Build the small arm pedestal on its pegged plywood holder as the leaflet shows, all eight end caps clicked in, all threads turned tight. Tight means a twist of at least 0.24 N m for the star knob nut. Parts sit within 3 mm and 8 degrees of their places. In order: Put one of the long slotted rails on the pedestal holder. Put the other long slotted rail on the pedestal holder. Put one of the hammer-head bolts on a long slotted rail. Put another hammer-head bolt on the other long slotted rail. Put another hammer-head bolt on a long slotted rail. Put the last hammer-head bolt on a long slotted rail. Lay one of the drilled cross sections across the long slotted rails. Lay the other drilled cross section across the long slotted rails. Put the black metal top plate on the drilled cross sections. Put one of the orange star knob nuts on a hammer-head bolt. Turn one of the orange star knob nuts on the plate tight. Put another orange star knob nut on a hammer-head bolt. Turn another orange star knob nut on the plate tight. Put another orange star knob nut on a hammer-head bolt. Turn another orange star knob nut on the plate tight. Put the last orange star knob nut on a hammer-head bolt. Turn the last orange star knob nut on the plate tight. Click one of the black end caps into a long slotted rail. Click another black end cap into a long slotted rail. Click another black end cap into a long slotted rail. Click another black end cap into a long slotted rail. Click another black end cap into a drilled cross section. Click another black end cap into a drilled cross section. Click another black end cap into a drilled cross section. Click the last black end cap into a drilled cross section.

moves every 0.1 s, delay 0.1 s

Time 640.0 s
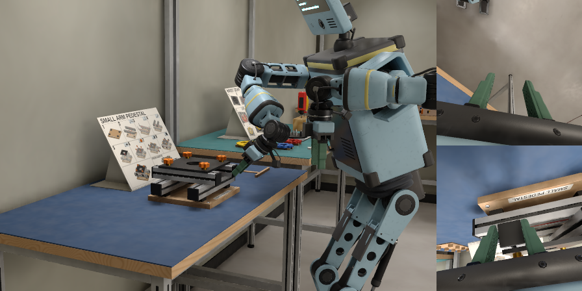C510 R519609731439575527458500409039e531522775 L571579628500600500513500401048e641523597

hold
R506497497
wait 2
R503499498 L501500500
R500500500500500500510
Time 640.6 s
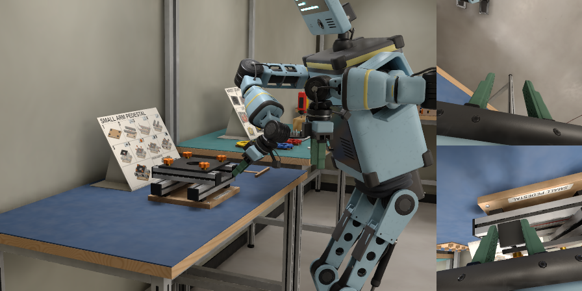C510 R519609731439574528458500409039e531522775 L571579628500600500513500401048e642523597

R500500500500500500509
hold
hold
R500499500
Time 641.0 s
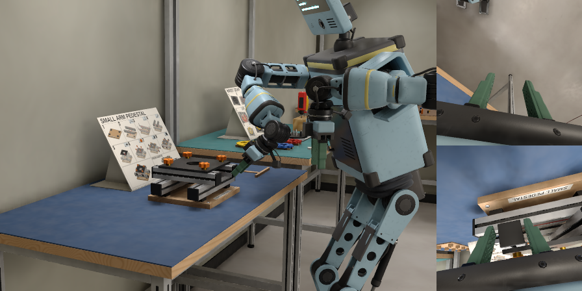C510 R519609731439574528458500409048e531522775 L571579628500600500513500401048e642523597

R503493498
R507487496500500499532
R513485494497500492500
R518485492493500485500
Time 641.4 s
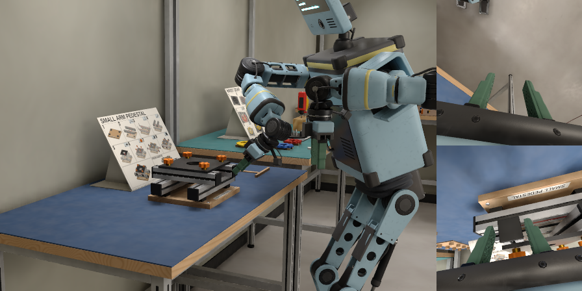C510 R521605730441576527458500409063e531519776 L571579628500600500513500401048e642523597

R528481488490500479500
R539476483488500474500
R547473479488500472500
R549473477488500473500
